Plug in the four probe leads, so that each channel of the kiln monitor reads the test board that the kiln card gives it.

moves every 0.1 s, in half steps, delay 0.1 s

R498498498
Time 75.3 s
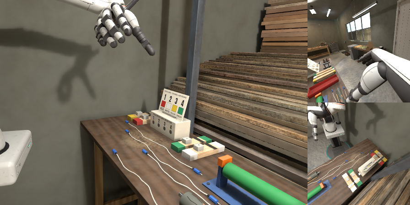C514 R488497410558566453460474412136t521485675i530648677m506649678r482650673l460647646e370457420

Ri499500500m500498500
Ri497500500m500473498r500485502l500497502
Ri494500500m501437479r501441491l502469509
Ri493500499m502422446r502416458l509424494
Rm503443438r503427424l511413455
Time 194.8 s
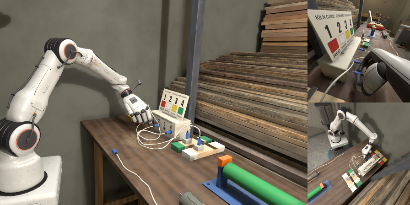C514 R495604541537591519549498413000t524551654i526579656m509564589r485561580l469559573e407507472

R506498503
R506498503
R506498501
R506498501t503510496i502490495
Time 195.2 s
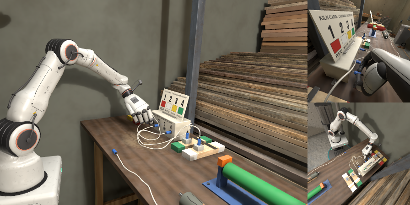C514 R496604542536591519549498413000t524552654i526579656m509564589r485561580l468559572e408508473

Rt503512495i502488494
Rt504514494i503486493
Rt504516493i503485492
Rt504518491i503483490
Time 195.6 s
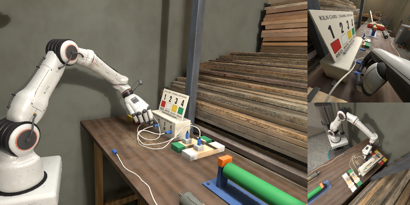C514 R496604542537591519549499413000t523552654i526579656m509564589r485561580l468559572e408508473

R502496500t504516492i503484491
R498496498t504514493i500485492
R491498493t505512494i494488493r500500499
R487498490t505507496i496493496m500501499r500501498l500501499
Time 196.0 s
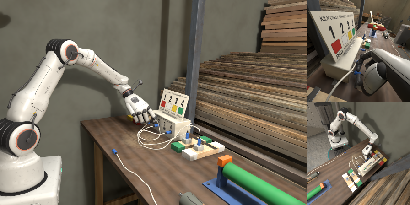C514 R497604542537591519549498413000t523552655i532578657m509564589r485561580l468559572e408508473

R489498492t504505497i501495497
Rt501505498i500496498r500500499l501500500
hold
Rr500500501
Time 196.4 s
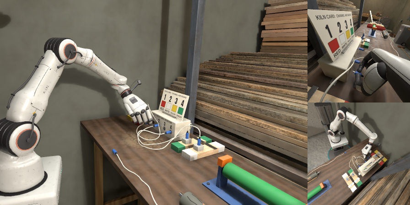C514 R495604541537591519549499413000t526551655i526578657m509565588r486562578l468560571e407507472

Rm500499501
hold
R500496498499500504500t501507497i501494497m500499502r500499501l501500501
R502494498497498510500t502510495i502492495m500500501
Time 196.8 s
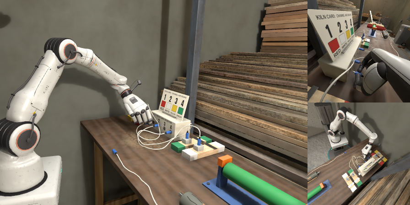C514 R495604541537591519549498413000t526551655i526579657m509564589r486562579l469559572e407507472

R504492501494498511500
R504494501492498513500t502511495i502491495r500501499
R506494501492498513500t501511495m500500499
R506492501494496513500
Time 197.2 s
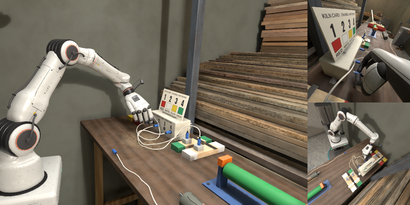C514 R495604541528595515550499414000t526551655i527578657m509564590r486561580l469559573e410509474

R506494501497498510500
R506496501497500504500
R506498501
R508498501
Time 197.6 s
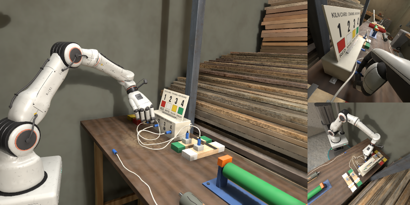C514 R496603542522597512551499414000t526551655i526579657m509564589r486562580l469559573e411511475

R506498501
R508496503t502512495i501490495
Rt503514494i502488494
R504498501t503516492i502486492
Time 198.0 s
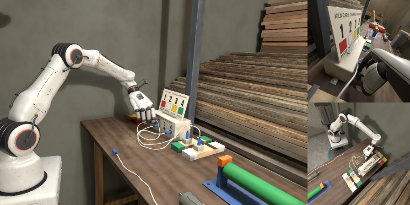C514 R498603542522597512551499414000t525552655i526579657m509564589r486562580l469559573e412512476

Rt503517491i503484491
Rt504519490i504482490
Rt504521489i504481489
Ri504481488
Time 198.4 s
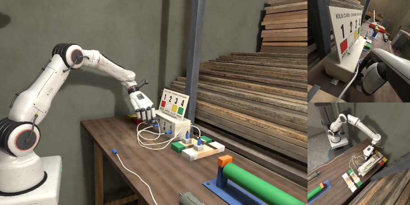C514 R498603542522597512551499414000t525552655i526579657m509564589r486562580l469559573e412512476

hold
hold
R498496498
R495496495t503517490i502483490
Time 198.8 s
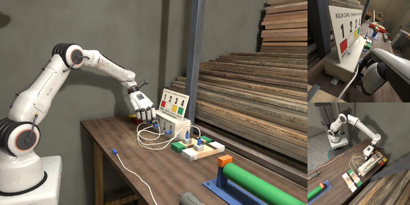C514 R498603542522597512551499414000t525552655i527579657m509564589r486562580l469559573e412512476

R493496493t503515492i502485492l500500499
R493496493t502511494i498488493m500501499r499500499
R494496497t501511495i492491495
Rt501507497i498492496
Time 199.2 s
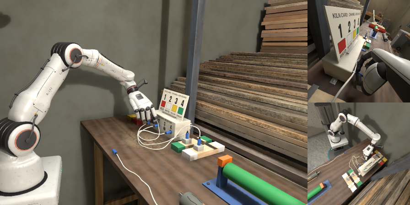C514 R497603542522597512551499414000t524552655i529579658m509564589r486561579l469559572e411511475

Rt501506497i501493497
Ri501494497m500500501
hold
Rm500499501l501500501
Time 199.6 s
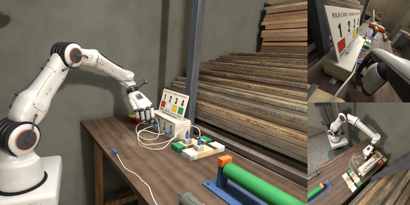C514 R496603542522597512551499414000t524551656i526579658m509565588r485561579l468559572e411511475

hold
Rr500500501
R497496495t501506497m500500501
R489494490
R472488484
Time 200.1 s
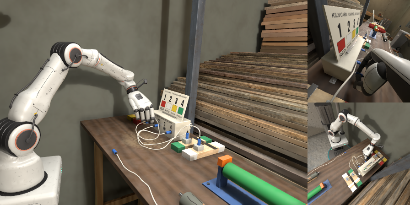C514 R495603541522597512551499414000t524551656i526579658m509564590r485561580l469559573e411510474

R451482475503500496500
R430482468505500495500t501507497
R414486463505500493500
R406494464505500491500t501508497i501493496
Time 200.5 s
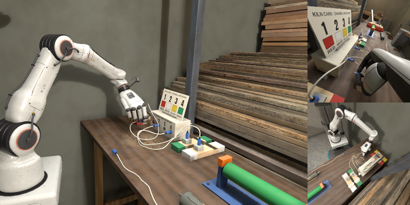C514 R484600536525596515552500414000t524551656i526579658m509564590r485561580l469559573e405504468

R402506466508500489500t501508496i501492495m500500499r500500499
R407518471507500491500t502509496i502491495
R421532474505502493500t502510495i502490495
R444536482503502494500t502511495i502489494
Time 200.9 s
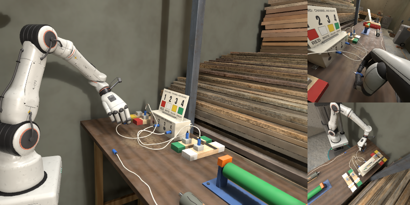C514 R462603529534592521552500414000t524551656i526578658m509564589r486561580l469559572e392496456

R467532489503500496500t502510495i502491495
R486518496t502511495i502490494
R496508497t501510495i502491495
Rt501509496
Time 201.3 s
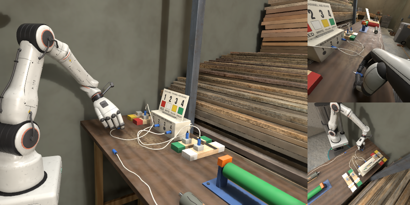C514 R458608528536591522552500414000t524551656i526578658m509564589r486561580l469559572e391496457

R500498498t501506497i501494497l500500499
Rl501500500
R500500498m500500501
R500504498r500500501
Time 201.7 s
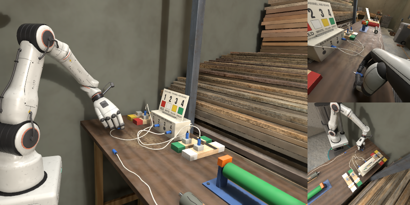C514 R458608528536591522552500414000t524551656i526578658m509564589r486561579l469559572e391496457

R500508498
R498510498500502500500
R498510498
R500510500
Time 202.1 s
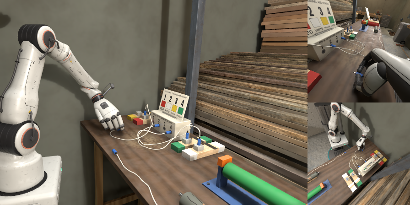C514 R458610528536591521551500414000t524551656i526578658m509564590r486561580l469559573e392497458

R500510498
R500508498
R498508498
R498510498
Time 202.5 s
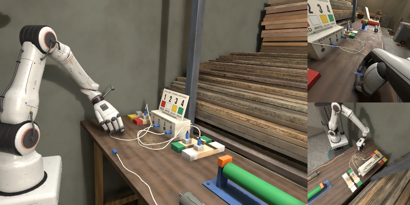C514 R458612528536591521551500414000t524551655i526578658m509564590r486561580l469559573e392497459

R500498498t501507497i501493496
Rr500500499
hold
Rm500500499
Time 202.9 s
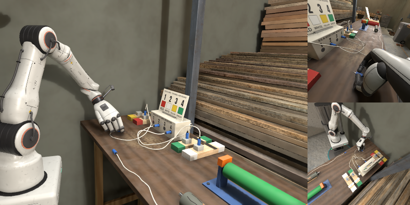C514 R458612528536591521551500414000t525551655i526578657m509564590r486561580l469559572e392498459

hold
hold
Rt500505498i501495498
Rt500501500i500499500
Rt500499500i500501500m500500501
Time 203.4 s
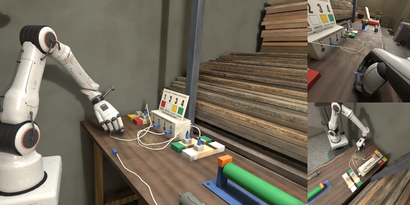C514 R458612528536591521551500414000t524551655i526579658m509564589r486561580l469559572e392497459

Rt500498500i500502500
Rt500497500i500503500
Rt500497500
Rt500494499i499508499m500499504r500499502l500499502
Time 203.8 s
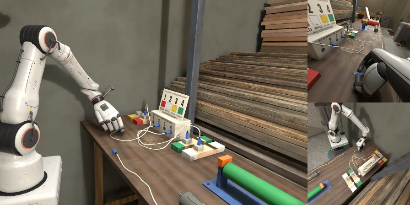C514 R458612528536591521551500414003t524548655i526581658m509564590r486561580l469559572e392497459

Rt500493499i499509499m500499508r500498506l501496504
Rt500495499m500500508r500498505l500499506
Rt500499500m500500509r500498509l501499504
Rm499499507l501500503
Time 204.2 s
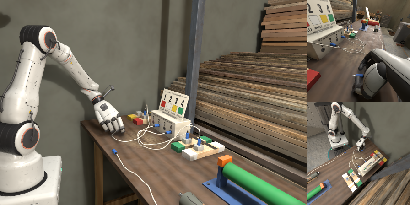C514 R458612528536591521551500414013t524542654i525590657m509563599r486558586l469557578e392497459

Rm499499506r500499507l500500504
R498496498t500498500i499502500r500500503
R495486503t500495500i499505500m500500502r500500503l500500502
R493476507l501500502
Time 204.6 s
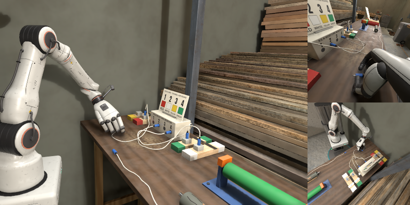C514 R458611529536591521551500414015t524541655i524593657m508562605r486558593l469557582e392497459

R493472509
R493476509l501500502
Rl500499501
Rl500499501
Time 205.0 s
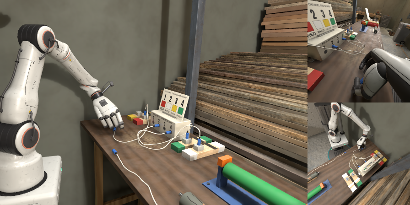C514 R456607531536591521551500414020t524538655i524595657m509562605r486558594l470556584e391497458

Rl500499501
R500498498
hold
hold
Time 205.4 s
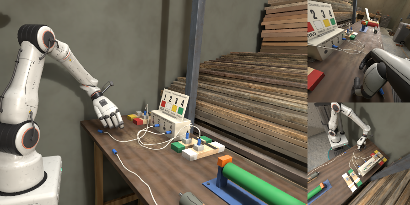C514 R456607531536591521551500414020t524538655i524595657m509562605r486558594l469555584e391497458

hold
hold
R499490496500498500500
R495478495499494504500
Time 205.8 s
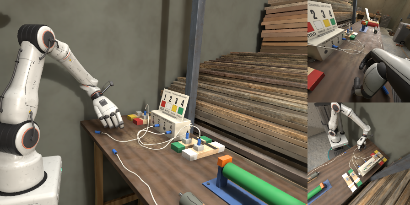C514 R456606531536591521552500414020t524538655i524595657m509562605r486558594l469555584e391497457

R491464491496486512500
R488456488493478517500
R486458486491468523500
R486466486492460527500
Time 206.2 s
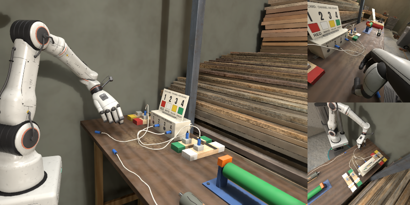C514 R453598529521595522565503424020t524538655i524595657m509562605r486558594l469555584e389493447

R486474484494458527500
R486480484498456526500
R486486486501456524500
R486490486505454523500
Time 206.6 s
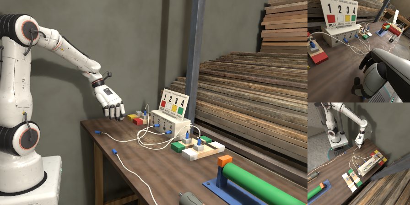C514 R449595526497598522582515445020t524538655i524596657m509562605r486558594l469555584e387491438

R486494486507454521500
R486496484509452520500
R486498484512452518500
R486500486516452514500
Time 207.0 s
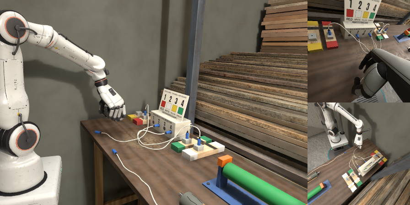C514 R444594523471593521593533483020t524538655i524596657m509562605r486558594l469555584e383490425

R484502486519452511500
R484504486519454509500
R484506486521454505500
R484508488522456503500
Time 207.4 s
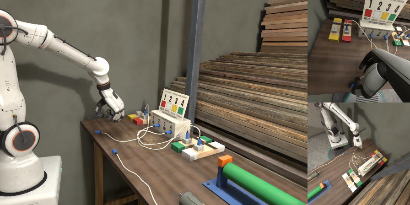C514 R439595521457588520589539522020t524538655i524596657m509562605r486557594l469555584e378491420

R482510487522458499500
R484514488523458495500
R484514488523460493500
R481516489522462491500
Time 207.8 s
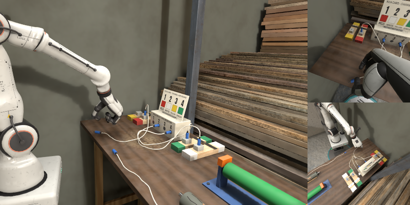C514 R435598519453586520578530555020t524538655i524596657m509562605r486558594l469555584e375491418

R479518491522462489500
R481522491522462485500
R483526493521464483500
R482532497517466480500
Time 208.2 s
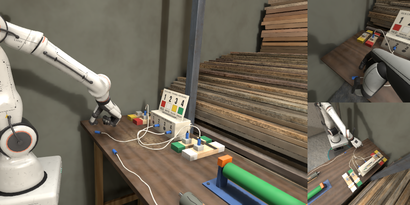C514 R431602517457588520561512579020t524538655i524596657m509562605r486558594l469555584e375491419

R486534502515472482500
R492530503510480487500
R498520502505490493500
R498510500
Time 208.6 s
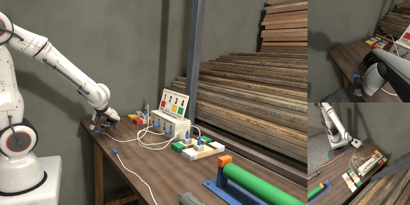C514 R430609518463591520548500588020t524538655i524596657m509562605r486558594l469555584e378491421

R498502500
hold
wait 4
R500500500
hold
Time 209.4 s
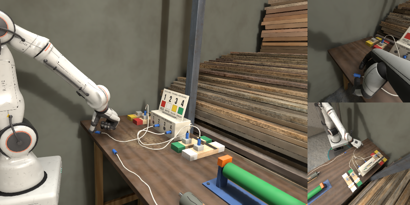C514 R430609519463591520548500588020t524538655i524596657m509562605r486557594l469555584e378491422

hold
Rt500501500i500498499
R500502498500496500500
R500504498500490500500t500503499i501496498m500500498r500500497l501500498
R500508498500488500500t500503500i500497500m500500501r500499500l501500500
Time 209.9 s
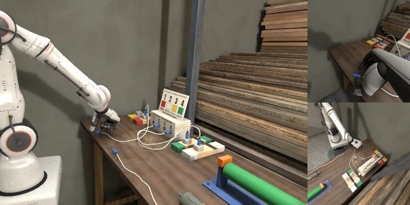C514 R429610519463591519545500589018t524539655i524594656m509562605r486558594l470555584e380491423

R500508498500486500500t500504500i500496500m500500501
R500508498500486500500r500500501
R498508498500488500500t500499500i500499500
R500508498500492500500
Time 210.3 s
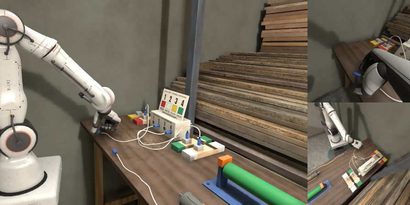C514 R429612518461591515536500593013t524542655i525591656m509561605r486557594l470555584e384490426

R502508500t500499500
R502510502t500502499i500497499m500500499r500500499l500500499
R502510502t500501500i500499500l500500499
R503508505t500501500m500501500r499500500l500500501
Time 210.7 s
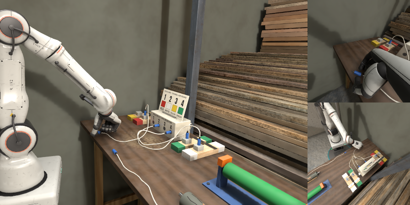C514 R430614519461591514534500594013t524542654i525590656m509561604r486557593l470555584e386491428

R500498498t500503500i500498500m500501499r500500499l500500499
Rt500506499i501496499m500500496r500500496l501500496
Rt500506498i501495498l501501496
Rt501505498i501495498m500500495r500500496l501501496
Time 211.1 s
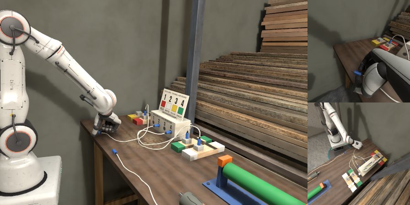C514 R430614519461591514535500594007t525546653i525587655m509561601r486557590l470556581e386491428

Rt500503499m500500495r500500496l501501496
Rr500500496
Rt499495502i499506502m500500507r500500506l500499506
Rr499502506
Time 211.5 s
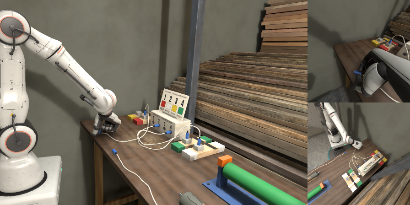C514 R430614519461591514535500594003t525548653i526585654m509561598r486557587l470556578e386491428

R500500500t499499502i499501502r499501507
Rt500506501i500496501
hold
Ri500495500
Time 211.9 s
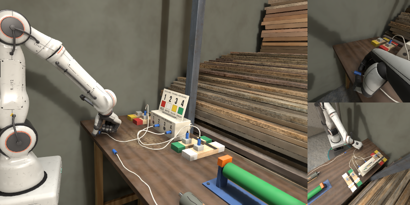C514 R430614519461591514535500594003t524550654i525586657m509561605r486557594l470556585e386491428

Rt500502500i501495500
Ri501495500
Rt500498500i500498500
Rt500500499i500499499r500500499l500500499
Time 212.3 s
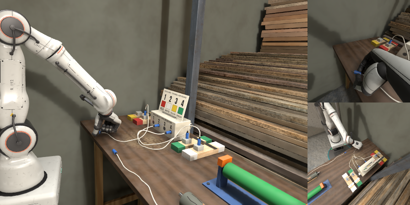C514 R430614519461591514535500594000t525551655i526582657m509561605r486557594l470556585e386491428

Rt500502498i500497498m500500497r500500496l500500497
Rt501505498i501496498m500500495l501500496
R500500498i501496498r500500496l502501496
Rt500503499i500497499m500500495r500500496l502501496
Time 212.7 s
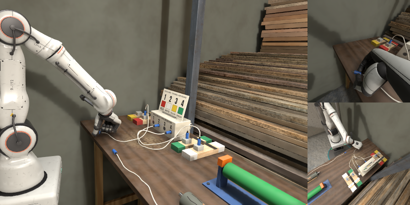C514 R430614519461591514535500594000t525552653i526581656m509562600r486557590l470556581e386491428

Rt500501500i500498500m500500496r500501496
Rm500500496r500501496l500500497
Rt500502500i500498499m500501496r500501497l500501497
Rt500503499i500497498r500501497
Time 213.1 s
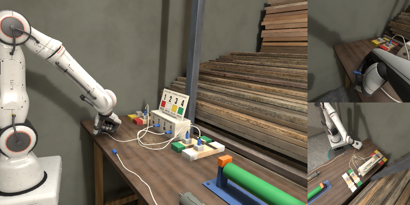C514 R430614519461591514535500594000t525551654i526581656m509562595r486558585l470557577e386491428

R502492498500500502500t500505498i501495497m500501497r500501497l500501498
R504482499498504502500t500507497i501494497m500501497r500501497l500501498
R514468502495512507500t501504498i501496498m500501496r499501497l500501497
R521458505490520513500t500503499i500498499r499501497
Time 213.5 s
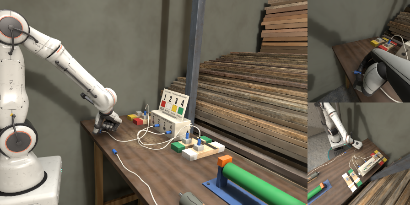C514 R431610519459590514538503592000t524552654i526581656m509563591r486559582l469558574e385491427

R533460509486530516500t501503499i501497499r499502498
R541466510481538518500t501504498i501496498l500501499
R545476510477544517500t501505498i501494498
R545482512476546513500t501506497i501494497m500500499r500501499
